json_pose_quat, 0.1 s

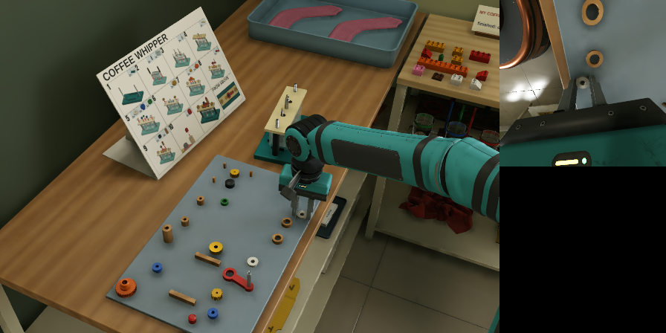R 420 -396 21, 0 0 -100, 97 -22 0, 22. Camera 458 527 980, 7 -74 -67, -100 -10 1
{"arm": {"position": [0.420, -0.396, 0.021], "rotation": [0.001, -0.782, -0.623, 0.000], "gripper": 0.022}}

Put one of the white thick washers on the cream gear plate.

{"arm": {"position": [0.420, -0.396, 0.028], "gripper": 0.000}}
